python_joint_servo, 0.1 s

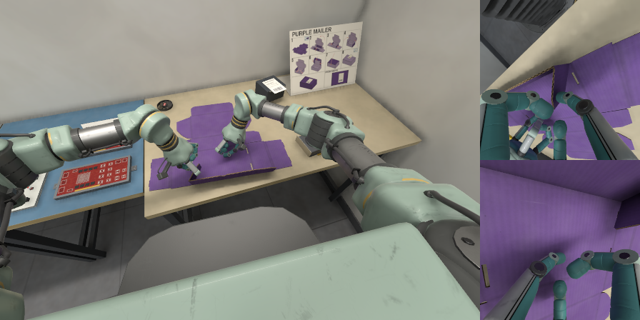R joints 65 20 -79 63 -113 88 128, 547 -57 17, -17 40 -90, 47 84 28, 11, tips 0 2 147, 16 10 109, -17 9 108. L joints 77 32 -94 103 -122 81 137, 469 72 76, 0 -25 -97, 2 97 -25, 10, tips 0 1 147, 16 -10 108, -16 -9 108. Torso joints 443. Base. Head -13 55. Camera 94 -16 627, 55 -13 -82, -22 -98 0
right.servo_j([1.134, 0.351, -1.373, 1.103, -1.969, 1.531, 2.226])
right.gripper.move(0.011)
right.move_thumb(0.000, 0.002, 0.147)
right.move_index(0.016, 0.010, 0.109)
right.move_middle(-0.017, 0.009, 0.108)
left.servo_j([1.336, 0.558, -1.634, 1.802, -2.132, 1.411, 2.392])
left.gripper.move(0.010)
left.move_thumb(0.000, 0.001, 0.147)
left.move_index(0.016, -0.010, 0.108)
left.move_middle(-0.016, -0.009, 0.108)
torso.move(0.443)
base.move(0.000, 0.000, 0.000)
head.move(-0.221, 0.964)

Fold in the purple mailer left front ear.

right.servo_j([1.122, 0.340, -1.383, 1.083, -1.975, 1.524, 2.213])
right.gripper.move(0.023)
right.move_thumb(0.000, -0.020, 0.156)
right.move_index(0.017, 0.009, 0.109)
right.move_middle(-0.017, 0.010, 0.109)
left.servo_j([1.314, 0.526, -1.639, 1.873, -2.194, 1.419, 2.500])
left.move_thumb(0.000, 0.000, 0.147)
head.move(-0.219, 0.963)
